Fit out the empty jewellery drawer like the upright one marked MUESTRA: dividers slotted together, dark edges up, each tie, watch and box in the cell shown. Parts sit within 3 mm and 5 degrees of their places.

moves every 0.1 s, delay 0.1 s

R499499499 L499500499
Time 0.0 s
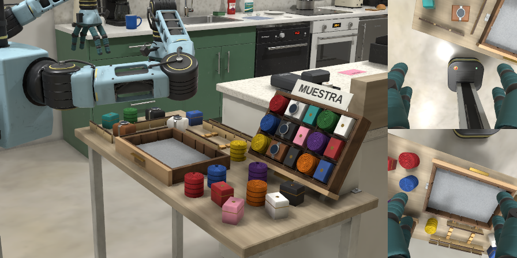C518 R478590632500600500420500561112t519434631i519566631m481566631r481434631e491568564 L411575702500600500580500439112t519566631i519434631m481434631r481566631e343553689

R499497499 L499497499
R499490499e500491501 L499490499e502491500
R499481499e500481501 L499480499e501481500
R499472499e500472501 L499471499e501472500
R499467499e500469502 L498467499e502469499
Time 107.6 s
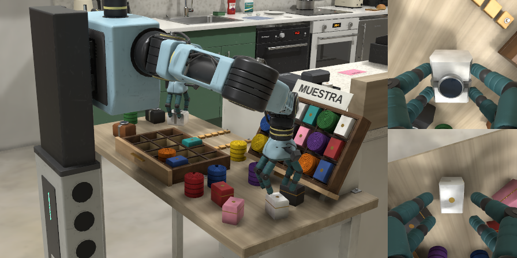C518 R556641567500600500406500466048t519468631i519531631m481532631r481468631e528558501 L485641737500600500463500407046t519530630i519467631m481467631r481530631e415556722

L506474431500522500500r500484496
L507486423500524500500t500490498i500519496m500519496r500482495e510493500
L507494420500525500500t500488498i500520496m500520496r500480495
L507498420499525501500
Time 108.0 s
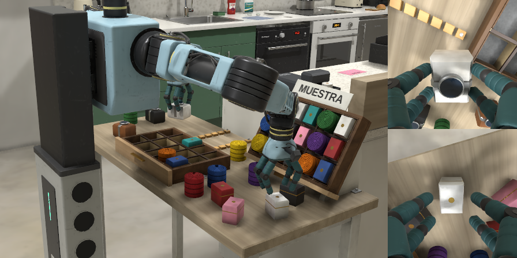C518 R556641567500600500406500466048t519468631i519531631m481532631r481468631e528558501 L487630717501600501444501417047t519530630i519467631m481467631r481530631e413554722

L506500425499524501500
L505502434499521500500t500489498
L503503449499517500500i500518496m500518496r500481495
L502504463499512500500
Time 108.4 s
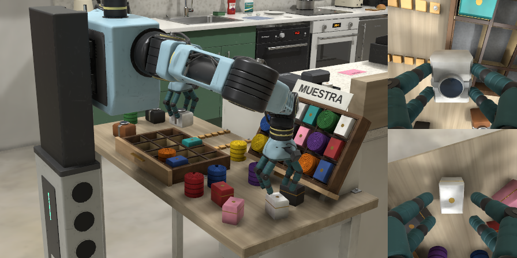C518 R556641567500600500406500466048t519468631i519531631m481532631r481468631e528558501 L490630693501600501424501435047t519530631i519467631m481467631r481530631e422553722

L500503479t500490498r500482496
hold
hold
L499500499
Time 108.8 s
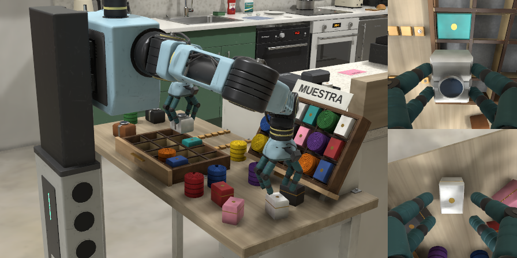C518 R556641567500600500406500466048t519468631i519531631m481532631r481468631e528558501 L490631684500600501418501443047t519530631i519467631m481467631r481530631e428553722

hold
hold
R500504500t500499500i500502500m500502500r500498500 L499505499499501499500
R500509500500501499500 L498512499499502499500
R500516500 L498522500500502499500
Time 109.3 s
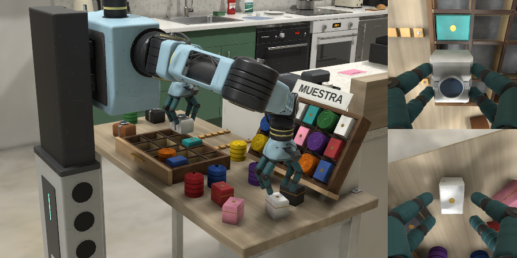C518 R557642567500600500406500466049t519467631i519532631m481532631r481467631e528558502 L490632683501600500417501444047t519530631i519467631m481467631r481530631e428553722

R499519500 L498528500
R499519500 L498530500e510509498
R499515500 L499528499
R499509499 L499522500
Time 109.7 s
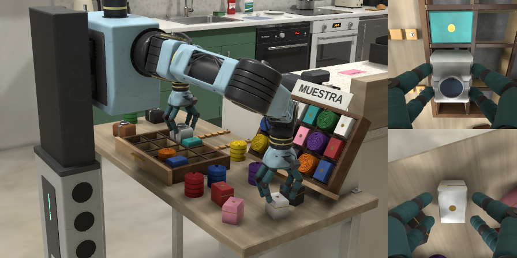C518 R557647567500600500406500467050t519467631i519533631m481533631r481466631e530559503 L490641683501600500416501445047t519530631i519467631m481467631r481530631e429557722

L499516500
L498509500
hold
L499501500
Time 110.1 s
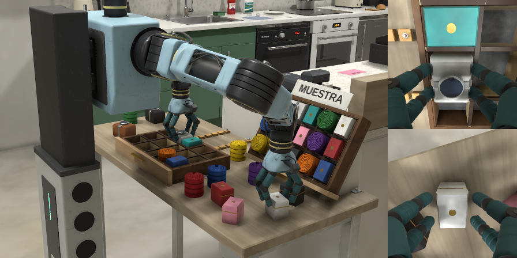C518 R557649567500600500406500467050t519467631i519533631m481533631r481466631e530559504 L490646683501600500416501445047t519530631i519467631m481467631r481530631e431559721

hold
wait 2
Rt500505500i500495500m500495500r500505500 Lt500495499i500509498m500509498r500491498
Lt500499500i500499500m500499500r500499500
Rt500505500 Lt500502500i500498500m500498500r500502500
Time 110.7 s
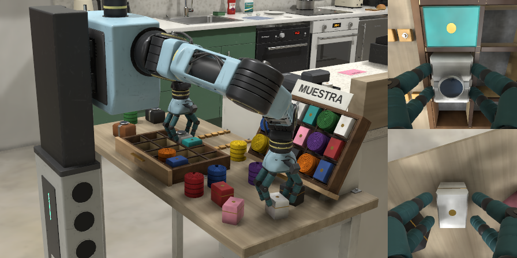C518 R557649567500600500406500467049t519468631i519533631m481533631r481467631e530559504 L490647684501600500416501445047t519531631i519467631m481467631r481531631e431559721

Rt500505500i500496500m500495500r500505500 Lt500504500i500496500m500496500r500504500
Rt500505500i500496500m500495500r500505500 Lt500511500i500491500m500491500r500512500
Ri500496500r500505500 Lt500515500i500487500m500487500r500515500
Rt500510497i500485496m500485496r500515496 Lt500510500i500492500m500492500r500511500
